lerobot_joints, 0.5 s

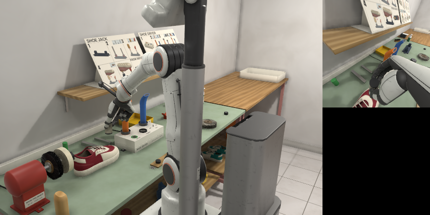R joints 22 8 113 -23 22 63, 662 -216 194, 39 26 -88, 42 -90 -8, 29, tips 22 39 176, 34 90 178, 9 89 178, -15 61 79, -31 59 72. Torso joints 465. Base. Camera -419 726 762, 59 -74 -32, -78 -62 0
{"j1.pos": 21.7, "j2.pos": 7.7, "j3.pos": 112.9, "j4.pos": -23.4, "j5.pos": 22.5, "j6.pos": 62.8, "grip.pos": 21, "thumb_x.pos": 21.9, "thumb_y.pos": 39.2, "thumb_z.pos": 176.3, "index_x.pos": 34.2, "index_y.pos": 89.7, "index_z.pos": 178.0, "middle_x.pos": 9.5, "middle_y.pos": 89.2, "middle_z.pos": 177.8, "ring_x.pos": -14.7, "ring_y.pos": 61.0, "ring_z.pos": 79.3, "little_x.pos": -31.3, "little_y.pos": 59.1, "little_z.pos": 72.2, "t1.pos": 465.0, "forward.pos": 0.0, "left.pos": 0.0, "turn_left.pos": 0.0}

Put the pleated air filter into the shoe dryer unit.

{"j1.pos": 36.2, "j2.pos": 11.3, "j3.pos": 109.4, "j4.pos": 19.1, "j5.pos": 22.5, "j6.pos": 7.5, "grip.pos": 10, "thumb_x.pos": 24.1, "thumb_y.pos": 56.3, "thumb_z.pos": 172.3, "index_x.pos": 32.8, "index_y.pos": 81.3, "index_z.pos": 175.8, "middle_x.pos": 9.0, "middle_y.pos": 80.7, "middle_z.pos": 174.7, "ring_x.pos": -15.1, "ring_y.pos": 61.5, "ring_z.pos": 78.9, "little_x.pos": -30.6, "little_y.pos": 59.0, "little_z.pos": 72.2, "t1.pos": 465.0, "forward.pos": -0.1, "left.pos": -0.2, "turn_left.pos": 0.0}
